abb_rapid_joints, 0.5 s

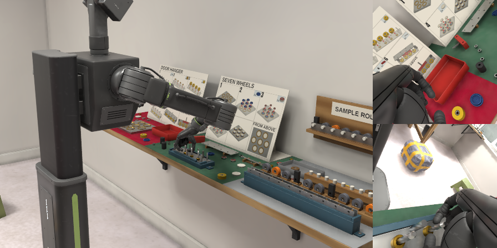R joints 67 20 -89 82 106 -67 -77, 430 27 30, 1 1 -100, -64 77 0, 10, tips 15 22 90, 16 52 92, 5 37 56, -8 34 50, -18 33 46. L joints 105 102 -114 126 76 -48 10, 404 379 150, 0 -1 -100, -95 30 0, 12, tips 14 -22 91, 14 -56 91, 6 -37 62, -8 -34 56, -19 -34 49. Torso joints 721. Base. Camera -625 -1411 640, 57 78 -27, 81 -59 1
T_ROB_R: MoveAbsJ [67.2,19.8,-89.0,82.0,105.6,-67.2,-76.9], vmax, fine, tool0;
T_ROB_R: g_MoveTo 9.6;
T_ROB_R: Set_thumb [14.6,22.5,90.4];
T_ROB_R: Set_index [15.8,51.9,91.5];
T_ROB_R: Set_middle [5.1,37.5,55.9];
T_ROB_R: Set_ring [-8.1,34.4,50.2];
T_ROB_R: Set_little [-17.8,32.8,45.7];
T_ROB_L: MoveAbsJ [105.3,101.5,-114.2,125.6,76.2,-47.6,10.3], vmax, fine, tool0;
T_ROB_L: g_MoveTo 12.2;
T_ROB_L: Set_thumb [14.2,-21.8,90.7];
T_ROB_L: Set_index [14.4,-56.5,91.4];
T_ROB_L: Set_middle [5.6,-36.8,62.0];
T_ROB_L: Set_ring [-8.4,-33.6,55.6];
T_ROB_L: Set_little [-18.5,-33.8,48.9];
Set_torso [721.2];
Set_base [0.0,0.0,0.0];

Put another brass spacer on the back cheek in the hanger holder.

T_ROB_R: MoveAbsJ [70.6,29.0,-85.8,85.2,107.3,-65.8,-69.2], vmax, fine, tool0;
T_ROB_R: g_MoveTo 21.8;
T_ROB_R: Set_thumb [13.6,15.5,90.4];
T_ROB_R: Set_index [13.8,62.9,91.5];
T_ROB_R: Set_middle [5.1,37.2,61.3];
T_ROB_R: Set_ring [-8.0,34.3,54.7];
T_ROB_R: Set_little [-17.8,32.8,48.9];
T_ROB_L: MoveAbsJ [105.4,101.5,-114.2,125.6,76.2,-47.7,10.4], vmax, fine, tool0;
T_ROB_L: g_MoveTo 12.6;
T_ROB_L: Set_thumb [14.3,-21.8,90.6];
T_ROB_L: Set_middle [5.7,-36.8,62.1];
T_ROB_L: Set_ring [-8.4,-33.5,55.6];
T_ROB_L: Set_little [-18.3,-33.8,48.7];
Set_base [0.0,0.1,0.0];
